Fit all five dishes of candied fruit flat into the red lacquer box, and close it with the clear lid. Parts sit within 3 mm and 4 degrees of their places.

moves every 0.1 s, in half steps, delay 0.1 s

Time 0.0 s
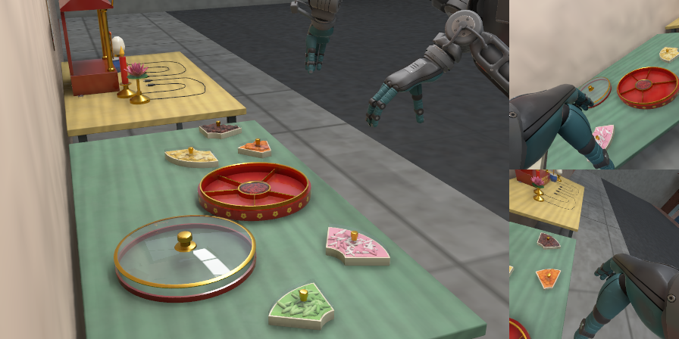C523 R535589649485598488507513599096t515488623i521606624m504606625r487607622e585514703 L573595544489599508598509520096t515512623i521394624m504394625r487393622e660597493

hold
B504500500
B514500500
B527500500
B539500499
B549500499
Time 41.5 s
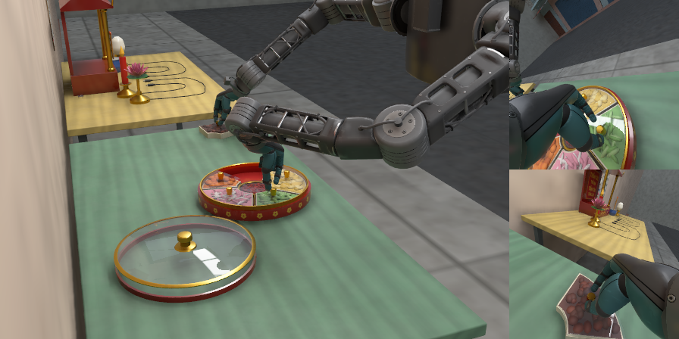C523 R463650726468594490455494589007t515532625i516565625m506543574r490540566e562555726 L507641574500600499453499412021t514479624i515429625m507456566r490459560e568593509

Ri500496500 L500456500m500500506r500501505e495484492
Ri500496500 L500466500m499500506r500500504
Ri500496500 L500478500
Ri500496500 L500488500r500500501
Rt500504499i500498499r500500499 L500494500m500500501
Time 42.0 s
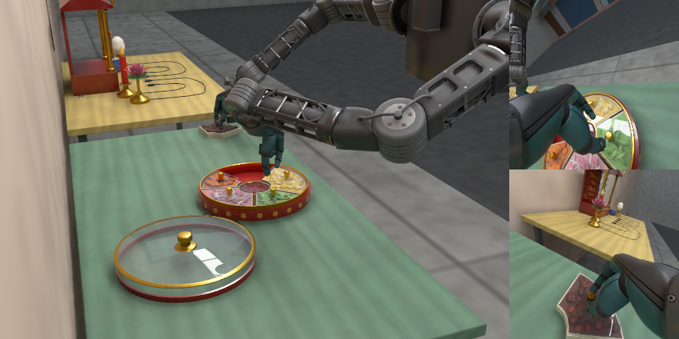C523 R463650726468594490455494589006t515530625i516560625m506543574r490540566e562555726 L506633574500600499453499412024t515481624i515426625m506457574r490459566e567590508

Rt501509498i501494498m500500498r500500498
Rt501513496i502490496m500500497r500500497
Rt501514496i502488496m500500497r500500497
R500498500i502487495m500500497r500500497 L500500500500498500500t500506500i500493500
R502484489498498501500m500500497r500500497 L496500493503492508500
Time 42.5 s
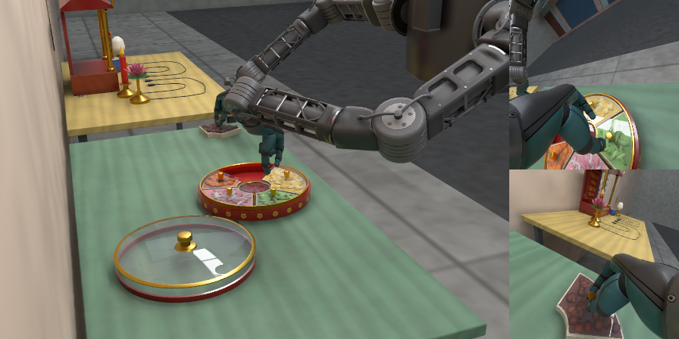C523 R463650726468594490455494589003t515533624i516559625m506543571r490540562e562555726 L506633574500600499454499411026t515482624i515425625m506457574r490460566e567590508

R505466475m500500497r500500497 L490500485506484517500
R513450449500494500500i501488496m500500497r500500497 L482502469511472529500
R519440426500492500500 L471502454515458535500
R524444404500490500500m500500497r500501497 L463502443519448533500
R528458395499488498500 L458502439520442528500
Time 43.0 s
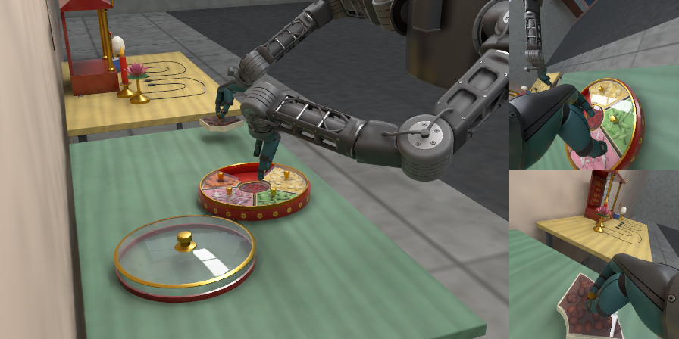C523 R467638710468594488450494586003t515533624i516559625m506544566r490541558e568551728 L499633565475597506484502401033t515486624i515420625m506457574r490460566e580597493

R525478391499488498500t502513496m500500497 L453500438521438518500
R525492391500488500500m500501498r500501499 L450500437520438509500
R526500388500486500500 L449500438518440503500
R529500389500486500500 L449500438517440501500
R527500390500488500500 L449502438519438500500
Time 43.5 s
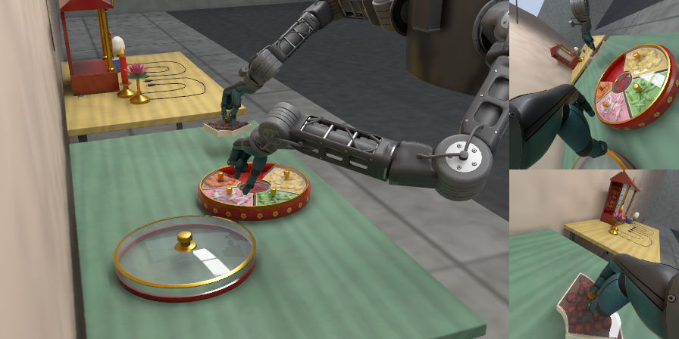C523 R474635680470594484440494579003t515533624i516559625m507545563r490542556e562554726 L485633548465593504540519410033t515486624i515420625m506457574r490460566e591602487

R527500390499488498500 L450502437519438500500
R527500390499488498500e446518471 L450502437517440501500
R527500390500488500500 L449500438518440503500
R525496391500488500500 L450504440520438501500
R530502391499488498500 L450506440519438500500
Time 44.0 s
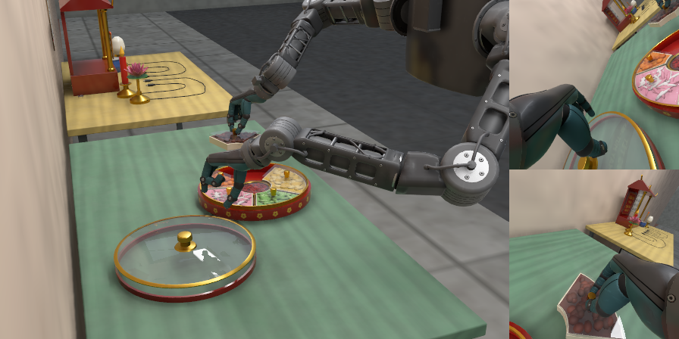C523 R482635649473594481431495572003t515533624i516559625m507545563r490542556e548560717 L471633531464593500581532451033t515486624i515420625m506457574r490460566e593607491

R527502390500488500500 L450514440518438498500
R526502393500488500500 L448520441517440496500
R523506407500488500500e448524441 L455526448516448495500
R518512427499492498500e458518449 L465528460513458494500e472498537
R512512452499494498500e475514464 L477524475507470496500e478494521
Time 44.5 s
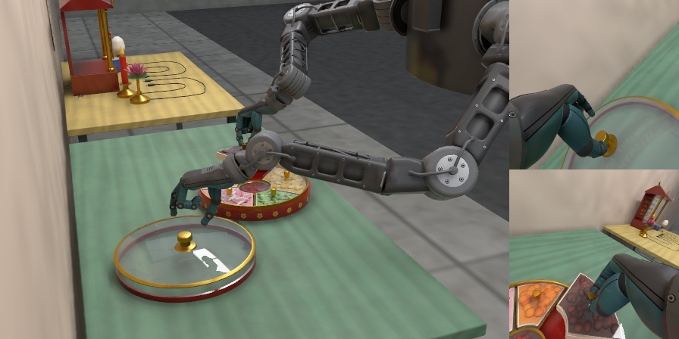C523 R488637622475594478424495565003t515533624i516559625m507545563r490542556e533567702 L459639516468595498595532502033t515486624i515420625m506457574r490460566e587610503

R508510471 L485516484503482498500e485494510
R504506488 L492508495502492499500e490496504
L497504499
hold
hold
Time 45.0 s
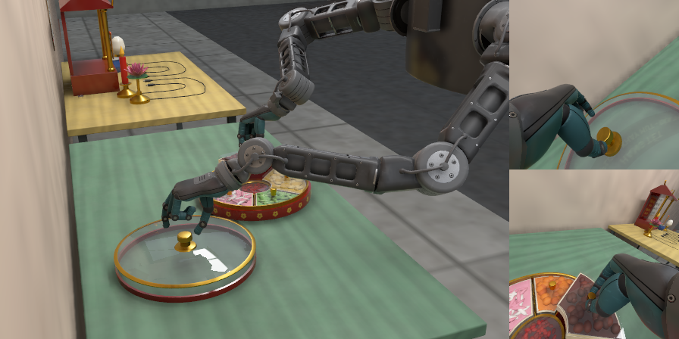C523 R489638619476594478423495564003t515533624i516559625m507545563r490542556e531569699 L457641514469595497595531510033t515486624i515420625m506457574r490460566e585609504

R500500500
R499504498500498500500
R499508498500496500500
R499510498
R500510500501498502500
R500510500
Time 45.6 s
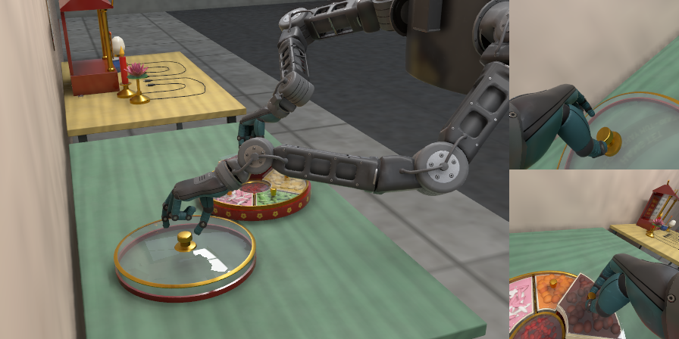C523 R489640618476594477422495562003t515533624i516559625m507545563r490542556e531570699 L457641514469595497595531510033t515486624i515420625m506457574r490460566e585609504

R498510501
R498510501
R499510503
R500510504
R499510503
